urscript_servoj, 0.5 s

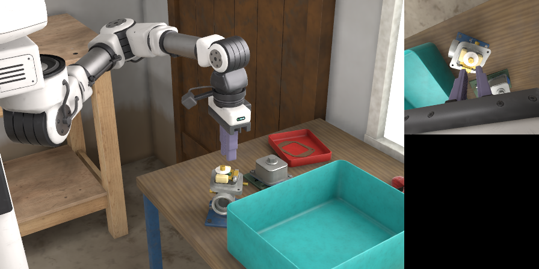R joints -44 95 78 126 79 97 106, 600 -120 161, 0 1 -100, 14 99 1, 17. Torso joints 615. Base. Camera 25 -997 758, 44 76 -47, 86 -52 -3
servoj([-0.7764, 1.6659, 1.3616, 2.1929, 1.3703, 1.6978, 1.8413])
rq_move(215)
set_torso([0.615])
set_base([0.000, 0.000, 0.0000])

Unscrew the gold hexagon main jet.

servoj([-0.7793, 1.6474, 1.3763, 2.2171, 1.3877, 1.6890, 1.8994])
set_base([0.000, 0.000, 0.0003])
